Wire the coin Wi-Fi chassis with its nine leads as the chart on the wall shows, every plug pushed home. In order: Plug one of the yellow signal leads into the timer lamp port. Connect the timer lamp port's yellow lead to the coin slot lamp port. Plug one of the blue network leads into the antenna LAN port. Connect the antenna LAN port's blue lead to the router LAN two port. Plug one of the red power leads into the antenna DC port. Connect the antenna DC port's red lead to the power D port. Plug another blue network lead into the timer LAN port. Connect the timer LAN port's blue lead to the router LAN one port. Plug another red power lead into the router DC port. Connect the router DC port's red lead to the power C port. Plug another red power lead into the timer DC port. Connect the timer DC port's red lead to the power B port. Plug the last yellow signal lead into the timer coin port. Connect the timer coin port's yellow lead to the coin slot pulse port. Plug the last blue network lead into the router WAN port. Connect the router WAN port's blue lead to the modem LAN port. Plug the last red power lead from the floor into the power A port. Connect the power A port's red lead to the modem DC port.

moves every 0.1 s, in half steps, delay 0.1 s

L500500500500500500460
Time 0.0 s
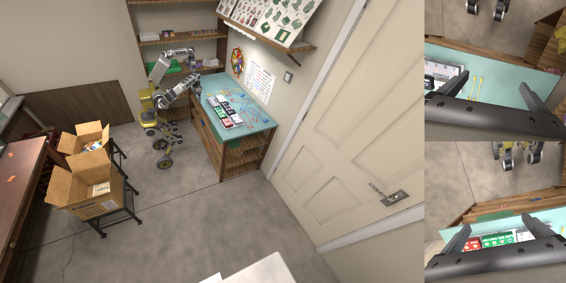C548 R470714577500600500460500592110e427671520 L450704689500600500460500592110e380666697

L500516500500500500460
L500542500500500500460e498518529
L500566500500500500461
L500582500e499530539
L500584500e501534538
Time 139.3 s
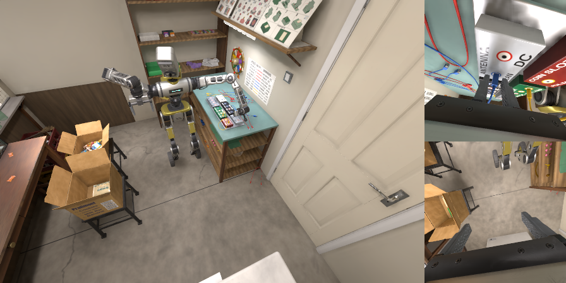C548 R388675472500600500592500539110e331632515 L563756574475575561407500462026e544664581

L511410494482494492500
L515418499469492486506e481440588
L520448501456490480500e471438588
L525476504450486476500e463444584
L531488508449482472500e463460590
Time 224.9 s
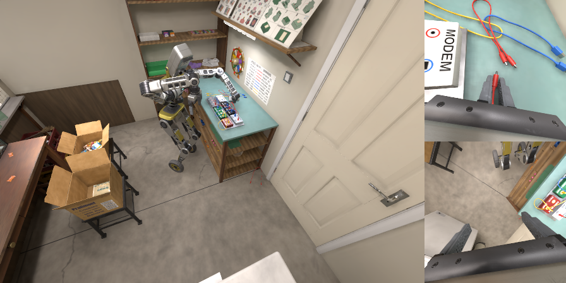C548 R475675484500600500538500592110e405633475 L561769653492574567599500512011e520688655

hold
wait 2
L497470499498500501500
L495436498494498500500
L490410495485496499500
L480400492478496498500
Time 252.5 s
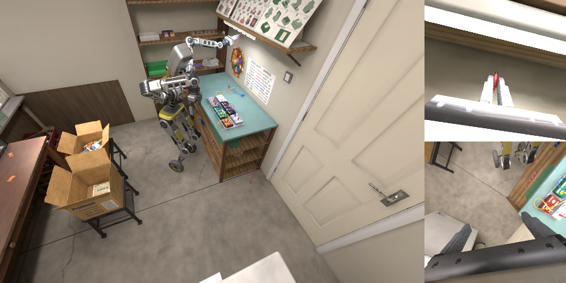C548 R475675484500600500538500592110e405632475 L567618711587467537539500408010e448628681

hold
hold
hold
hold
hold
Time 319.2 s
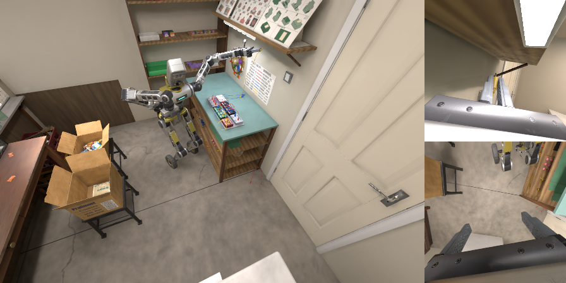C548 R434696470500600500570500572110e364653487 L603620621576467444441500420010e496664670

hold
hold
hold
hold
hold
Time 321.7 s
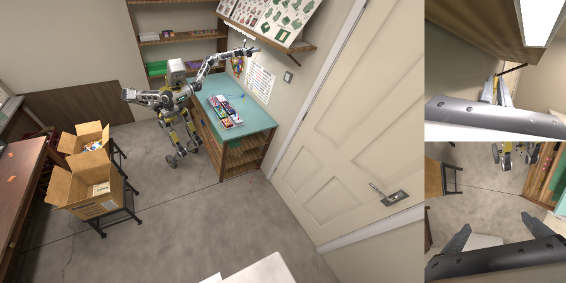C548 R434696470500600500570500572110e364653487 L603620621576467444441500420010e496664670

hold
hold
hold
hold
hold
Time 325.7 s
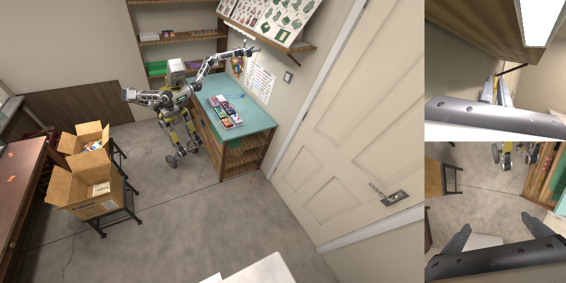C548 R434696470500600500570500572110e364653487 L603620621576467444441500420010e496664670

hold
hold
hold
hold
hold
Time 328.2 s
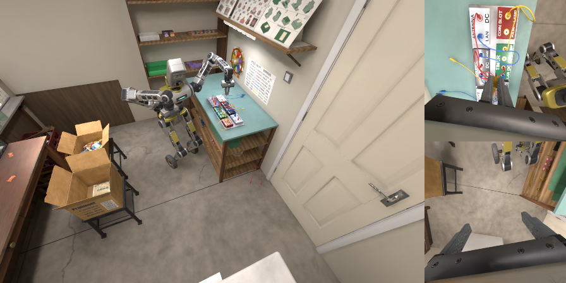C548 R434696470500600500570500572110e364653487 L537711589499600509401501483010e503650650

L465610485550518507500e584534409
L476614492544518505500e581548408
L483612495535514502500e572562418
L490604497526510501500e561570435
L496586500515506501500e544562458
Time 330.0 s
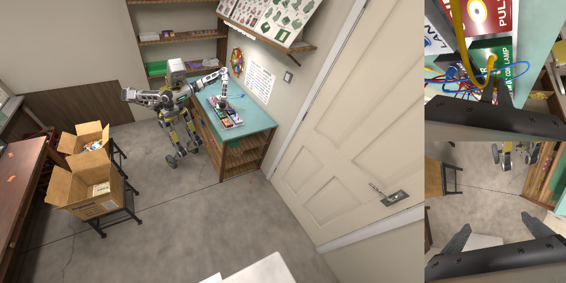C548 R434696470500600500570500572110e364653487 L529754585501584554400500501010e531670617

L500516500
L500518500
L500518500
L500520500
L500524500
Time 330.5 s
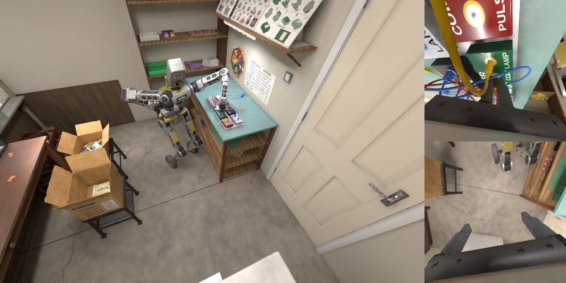C548 R433696470500600500570500572110e364653487 L529757585501584555400501501010e532671616

hold
hold
L501508502
L500502500
hold
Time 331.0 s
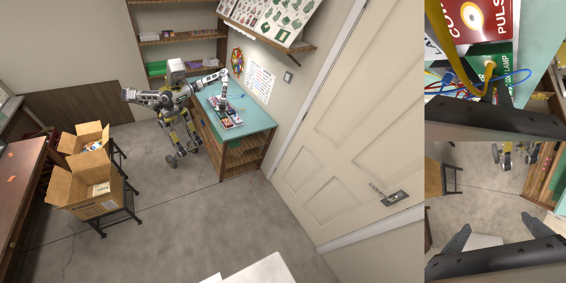C548 R433696470500600500570500572110e364653487 L529758585501584555400501501010e532672615

hold
L500502500
hold
L500502500500500500516
hold
hold
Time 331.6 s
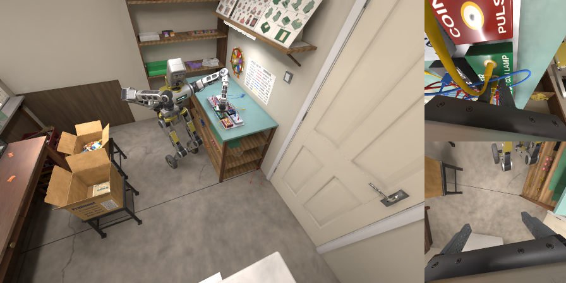C548 R434696470500600500570500572110e364653487 L529758585501584554400501501026e532672615

hold
L500496500496500501500
L499470496482500503500
L499438492467500502500
L499414492453500500500e475500627
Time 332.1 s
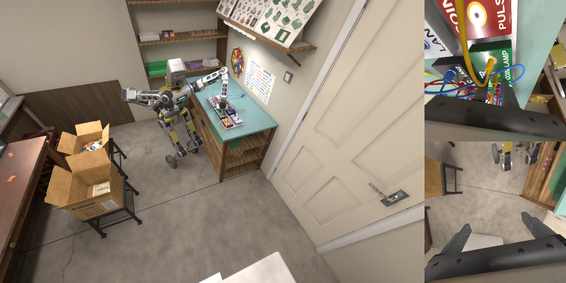C548 R434696470500600500570500572110e364653487 L529754585500589546400500501026e531671620

L500404489445500501506e471526639
L501416491447500501500
L500436494453500500500
L499466496473500502500
L500490500
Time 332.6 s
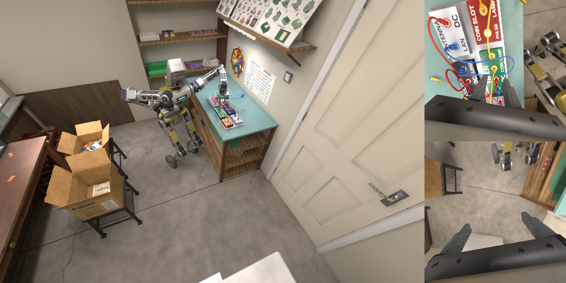C548 R434696470500600500570500572110e364653487 L528732582500600500400500501032e524679653

hold
hold
hold
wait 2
R500494500e500492500 L500494500e500494500
R500482500e500480500 L500482500e500482500
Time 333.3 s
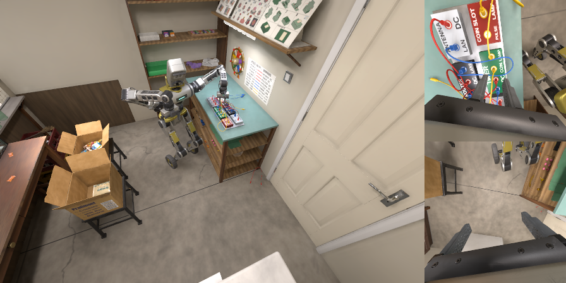C548 R434696470500600500570500572110e365652487 L528732582499600500400499501032e524680654

R500468500e500468500 L500470500e500470500
R500458500e500462500 L500458500e500462500
R500450500e501458502 L500450500e500456500
R500452500e501456502 L500450500e498456501
R500458500e500458500 L500456500e500458500
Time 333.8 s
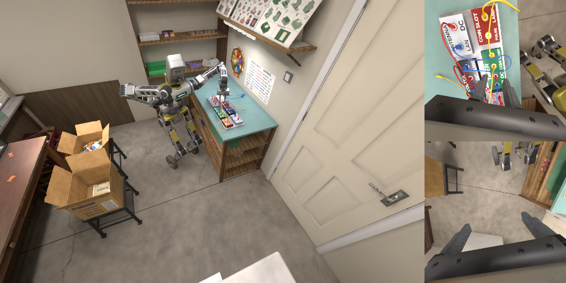C548 R434685470500600500570500572110e365642488 L528721582499600500400499501032e524669654

R500458500e500458500 L502458499e500458500
R500458500e500458500 L500458500e500458500
R500458500e500458500 L500460500e500458500
R500460500e500460500 L500460500e500458500
R500462500e500460500 L500462500e500460500
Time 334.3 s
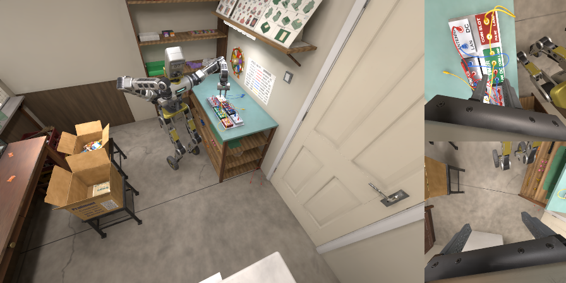C548 R434674470500600500570500572110e365632488 L529710582499600500400499501032e524660654

R500462500e500460500 L500460500e500460500
R500460500e500460500 L500460500e500460500
R500460500e500460500 L500460500e500460500
R500460500e500460500 L500460500e500460500
R500466500e499462498 L500466500e500462500
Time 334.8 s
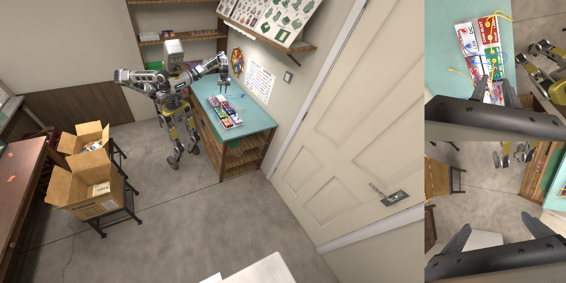C548 R434663470500600500570500572110e365621488 L529699582499600500400499501032e524648654

R500476500e497466497 L500476500e503468501
R500490500 L500490500e503484501
hold
hold
hold
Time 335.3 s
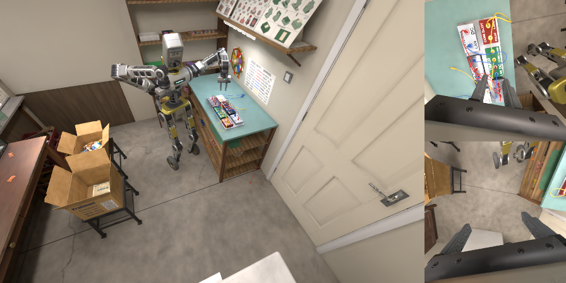C548 R434658470500600500570500572110e364614487 L529694582499600500400499501032e524642654

hold
L515516507490486497500
L534532517482470496500
L556544530475462496500
L577550540472456493500
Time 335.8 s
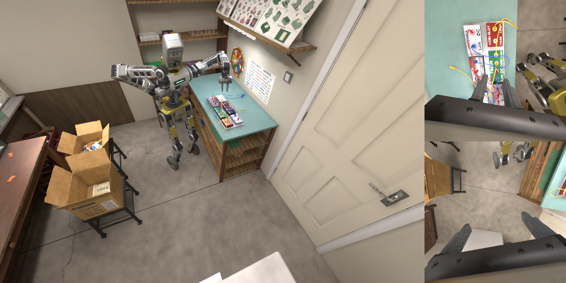C548 R434658470500600500570500572110e364614487 L536700586502599488402500482032e522657663

L590552546471454491500
L596552552474456488500e452634526
L600550557476456488500
L603548558477458485500
L603550558480458482500
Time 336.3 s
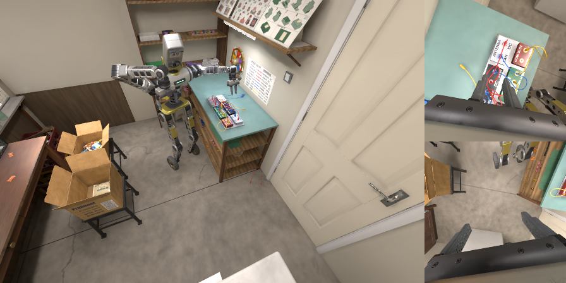C548 R434658470500600500570500572110e365615487 L559712598519593469416499446032e512687670

L602554556482458481500
L597562554482458481500
L589574550483458478500
L570590540485460478500
L548602527489466481500
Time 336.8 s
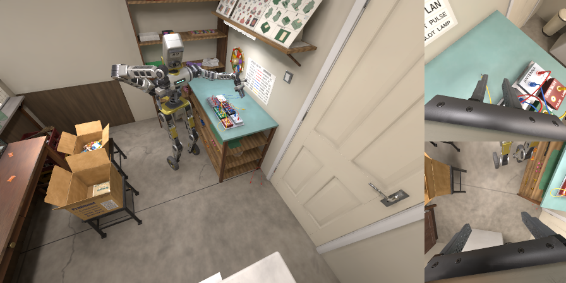C548 R434658470500600500570500572110e365615487 L586734613550580467446499416032e499706668

L530604517492474484500
L519600510496482489500
L508586505499490492500
L503566501
L500536500
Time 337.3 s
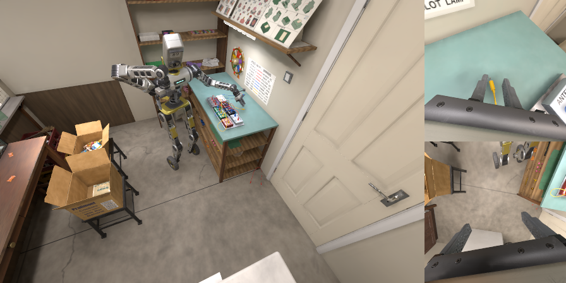C548 R434658470500600500570500572110e365615487 L591757616561574472458500409032e493717663

hold
L501500502
hold
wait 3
L500504500504490511500
L500510500508480521500
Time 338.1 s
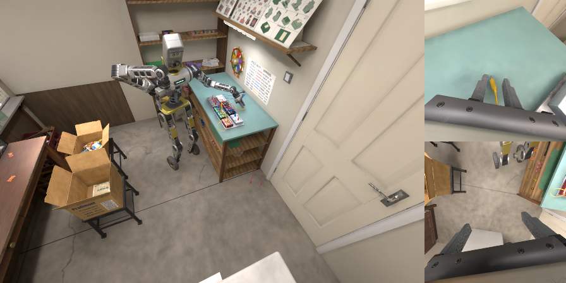C548 R434658470500600500570500572110e365615487 L591760616561575473459500409032e493718661

L499516498506476523500
L497522499506476521500
L500522500505486513500
L500524500502496506500
L498520501
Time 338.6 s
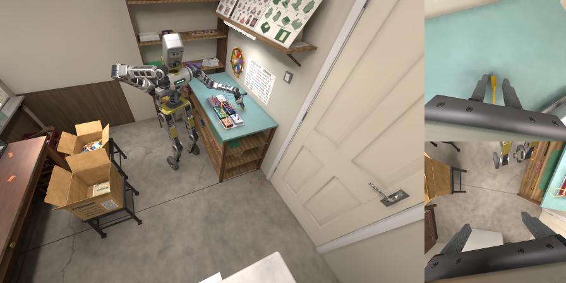C548 R434658470500600500570500572110e365615487 L591765616551585487476500403032e499719656

L499512498
L500508500
L500504500
hold
L500500500500500500468
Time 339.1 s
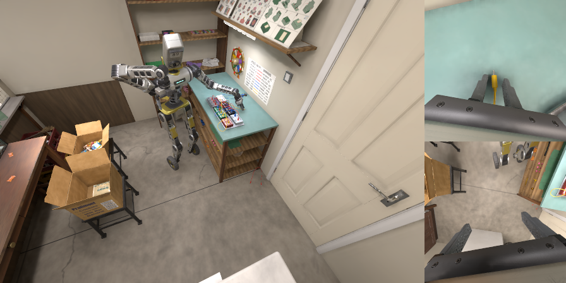C548 R434658470500600500570500572110e365615487 L591768616550585487476500403032e498720655

hold
hold
hold
hold
hold
L497468499501502502500
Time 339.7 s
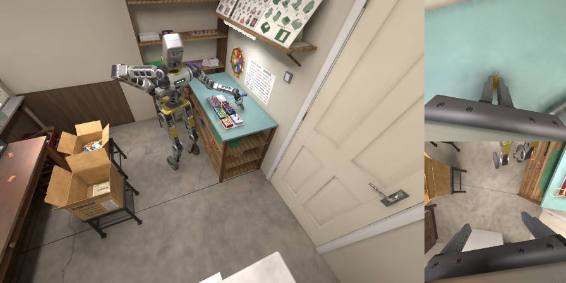C548 R434658470500600500570500572110e365615487 L591768616550586487476500403010e498720655

L496432495501508504500
L490408489505522513500
L482398481508534522500
L475396473513544529500
L469406467516550532500
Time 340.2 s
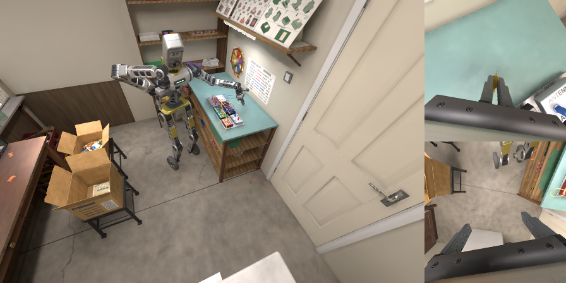C548 R434658470500600500570500572110e365615487 L588750613540590484462501408010e505711660

L459426460520552531500e564438478
L452446452524552530500e557456464
L448462447525552527500e552462457
L445474444528552524500e549462454
L444482442531552520500e544472445
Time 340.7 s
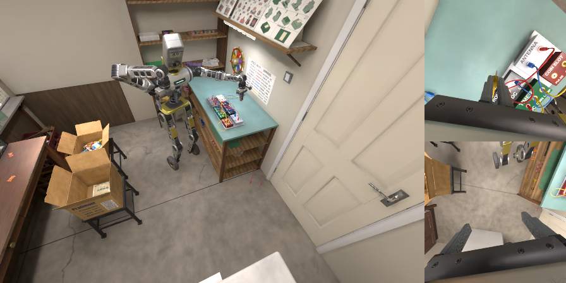C548 R434658470500600500570500572110e365614487 L575730600504600495419501441010e525693651

L444488442530550517500e538484437
L447494443528546513500e532488437
L453498447529542509500e530478442
L453498449528540507500e532456443
L453500449529540504500e530448442
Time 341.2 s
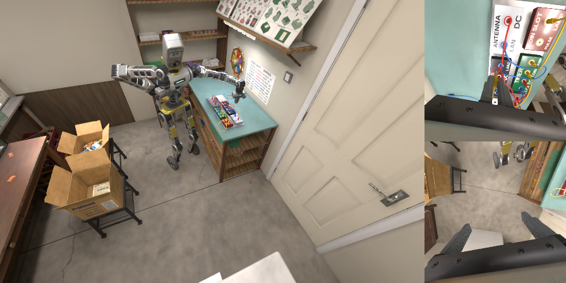C548 R434658470500600500570500572110e365614487 L562728586496597522402501478010e532689637

L453502449529542502500e526450431
L450506446532546501500e521452418
L449508444535550496500e514454401
L452510445535550491500e504462396
L458516450534550489500e494468391
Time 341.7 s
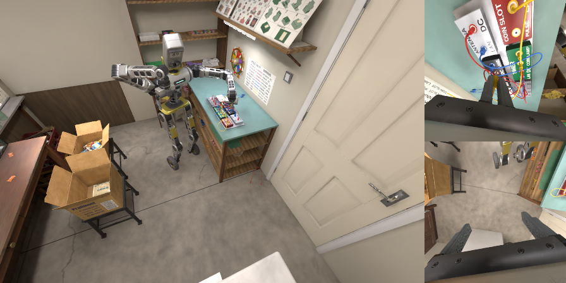C548 R434658470500600500570500572110e365615487 L548729571511586549402501521010e539675616

L465530458533552486500e485474397
L475544467532550482500e476484402
L483564477525544482500e470496409
L490578485520536484500e472518429
R500500500 L497574493512522491500
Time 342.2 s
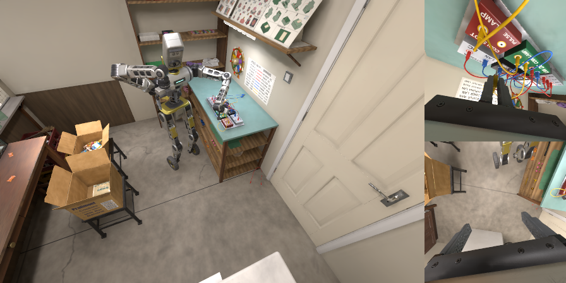C548 R434658470500600500570500572110e364614487 L540739560549564559423501564010e534670588

L499560498503508497500
L500536500
L498514501
L499502498
hold
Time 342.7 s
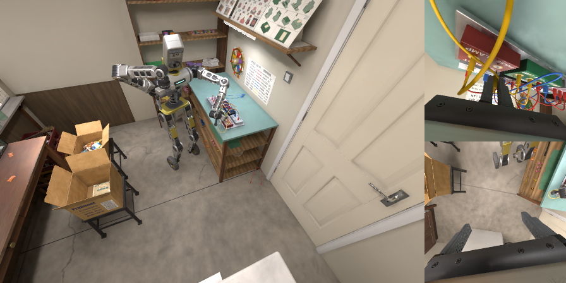C548 R434658470500600500570500572110e365615488 L539753559558559557430501571010e530677581

hold
hold
hold
hold
hold
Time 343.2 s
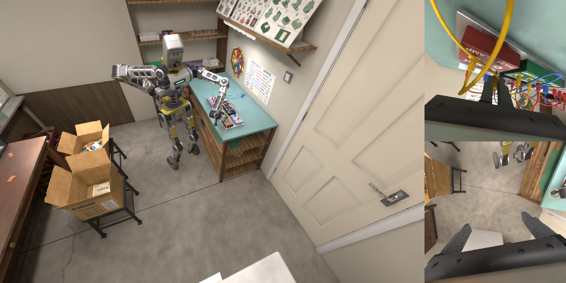C548 R434658470500600500570500572110e365615488 L539753559558559557430501571010e530677581

hold
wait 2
L500504500
L500508500503498501500
L500508500
L500508500
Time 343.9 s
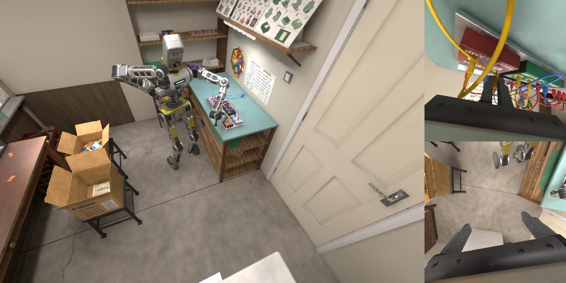C548 R434658470500600500570500572110e365615488 L539754559557559558429499570010e530678581

L500510500
L500512500
L500512500
hold
hold
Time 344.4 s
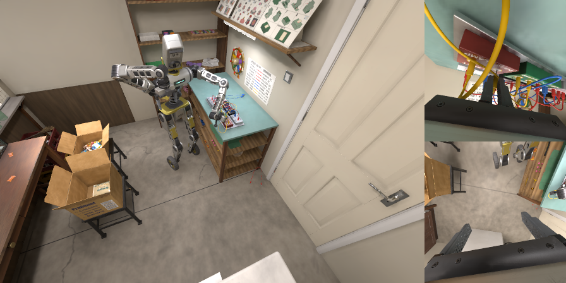C548 R433658470500600500570500572110e365615488 L539754559557557559429500570010e529679580

L498504501
L497498499495502504500
hold
L500500500
L500508500
L500512500
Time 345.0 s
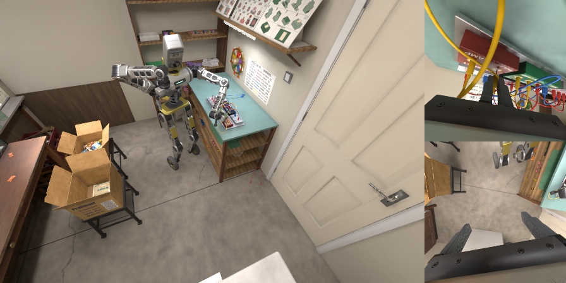C548 R433658470500600500570500572110e365615488 L539754559557559557429500571010e530678581

L500510500
hold
hold
hold
L500512500500500500500
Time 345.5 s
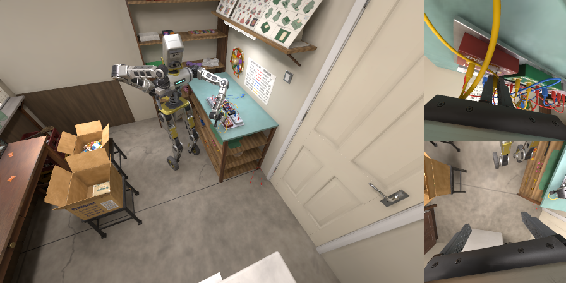C548 R433658470500600500570500572110e365615488 L539755559557559557429500571010e529679580

L500520500
L500522500500500500500
L500524500
L501524502
hold
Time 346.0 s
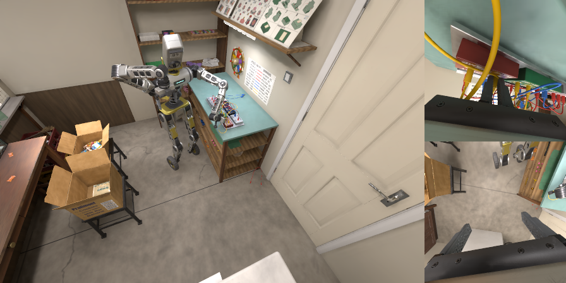C548 R433658470500600500570500572110e365615488 L539758559558557558429500570010e528681579

L500510500
L500506500
L500504500
hold
hold
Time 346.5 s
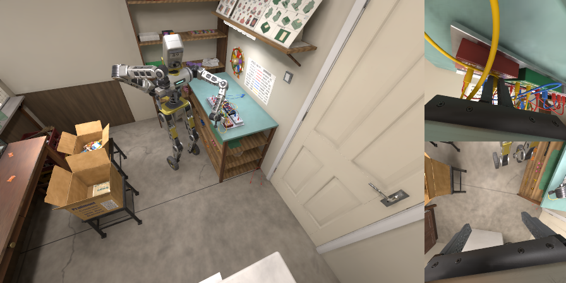C548 R433658470500600500570500572110e365615488 L539758559558558558429500570010e528681579

L500500500500500500500
hold
hold
hold
L500500500500500500515
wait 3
L500494500496500506500
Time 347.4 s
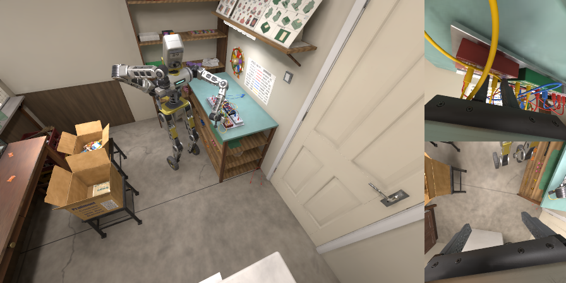C548 R434658470500600500570500572110e365615488 L539758559558558558429500570025e529681580

L497480497485500516500
L496462495474498527500
L494450496464498535500
L494444496459496539511
L494440496458492541500
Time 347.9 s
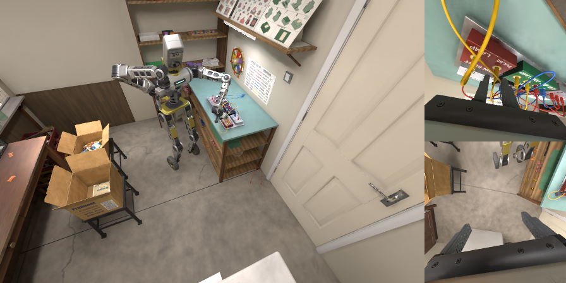C548 R434658470500600500570500572110e365615488 L538750558544577545429500570025e535672592

L496444500457484539500
L500452504459470532500
L504462511465460526500
L506474517471452519500
L510484526475444513500
